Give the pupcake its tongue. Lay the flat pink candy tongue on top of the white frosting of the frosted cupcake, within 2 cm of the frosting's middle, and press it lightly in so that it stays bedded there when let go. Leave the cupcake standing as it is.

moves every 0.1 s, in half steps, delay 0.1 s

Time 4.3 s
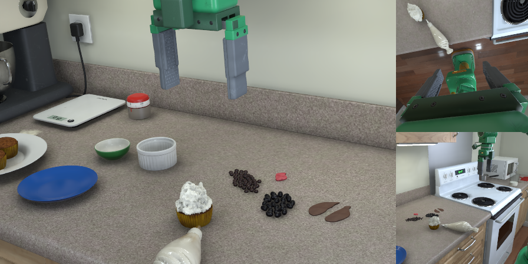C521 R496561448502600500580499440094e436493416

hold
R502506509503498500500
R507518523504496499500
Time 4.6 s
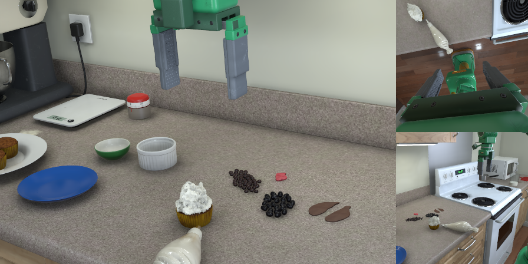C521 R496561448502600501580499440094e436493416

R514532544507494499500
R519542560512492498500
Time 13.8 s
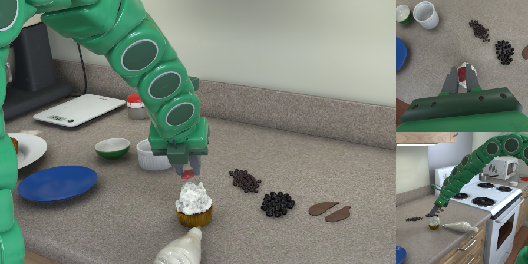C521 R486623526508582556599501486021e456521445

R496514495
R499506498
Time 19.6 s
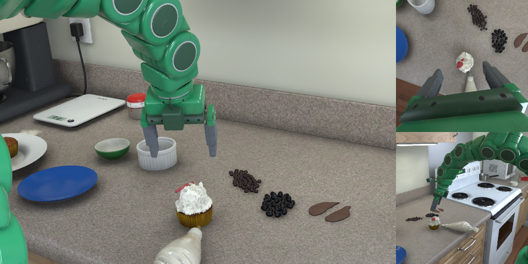C521 R484610520505593537599500486094e441519449

R495472488513500497500
R499488493504500499500
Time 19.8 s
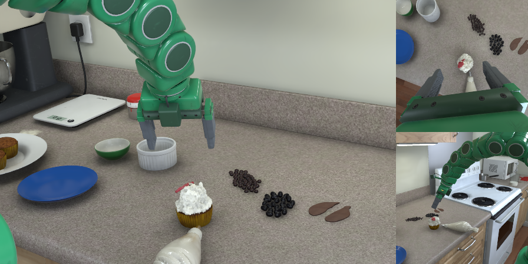C521 R484605518507589545599500486094e440515443

hold
hold
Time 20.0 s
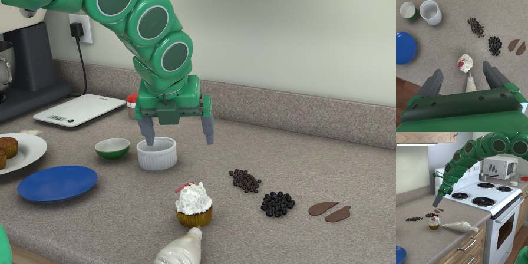C521 R484604518507588547599499486094e440514440

hold
R498508507490500498475
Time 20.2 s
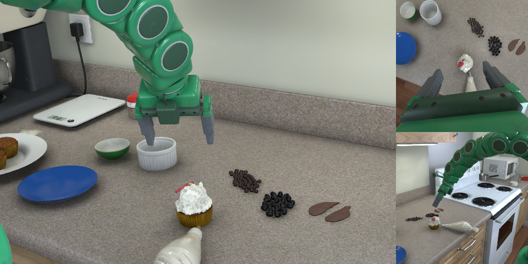C521 R484604517507588547599499486094e440514441

R496520514483502496460
R494530518476502494460
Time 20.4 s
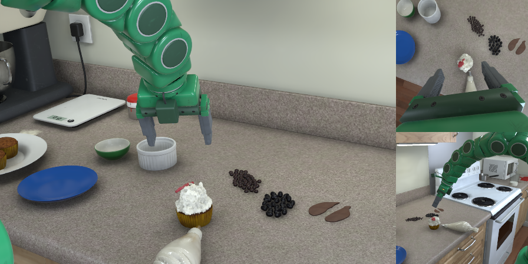C521 R484605519508590542599498486082e439515443

R494532518469502492460
R494532518468502490460
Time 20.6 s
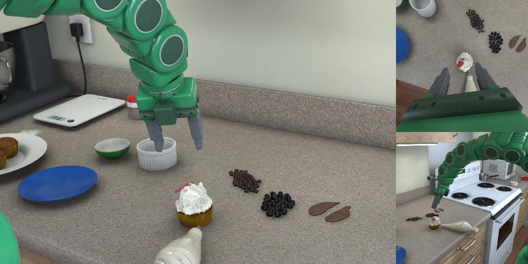C521 R483609521511594533599494485053e436519449

R495536515468502493460
R496540511468502496469
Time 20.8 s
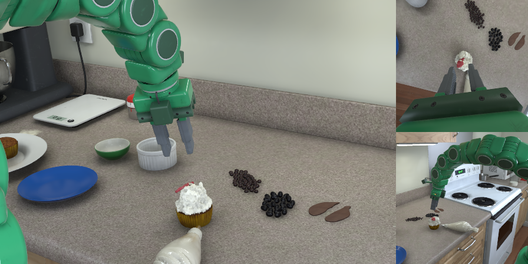C521 R482612522515597521598488485024e432524456

R498540510466502495500
R501538507468502493500
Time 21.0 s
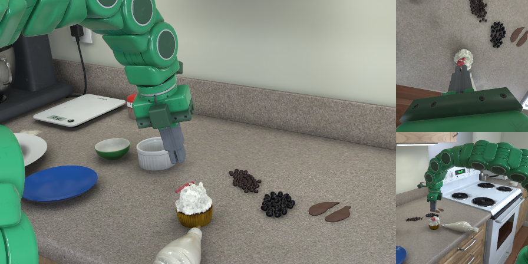C521 R482617524517598508598484487000e434530463

R503540503469502495500
R503532500475502495500
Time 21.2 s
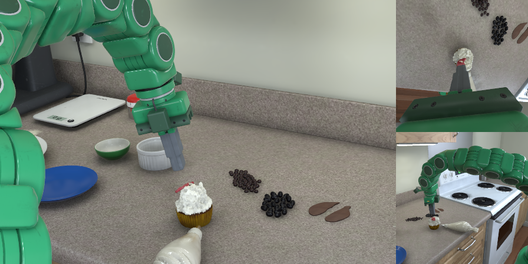C521 R482623524521598493597479488000e438538471

R503524497480502498500
R504512499489500499500e520508520
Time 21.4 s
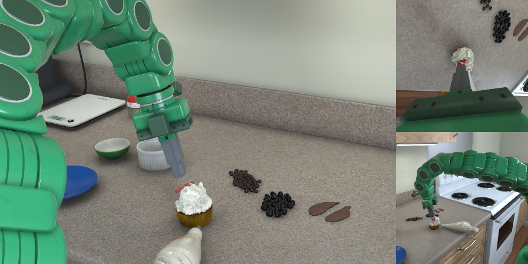C521 R482625524522597486597477489000e440540473

R502504499e505494512
Re501496504
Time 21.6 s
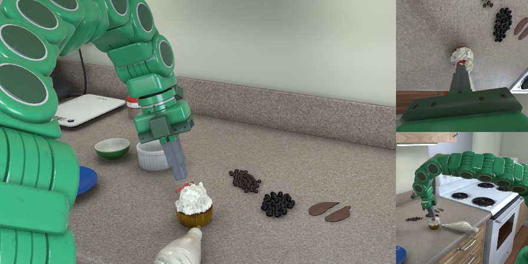C521 R482626524522596483597476490000e443542475

R500500500500500500500
hold
hold
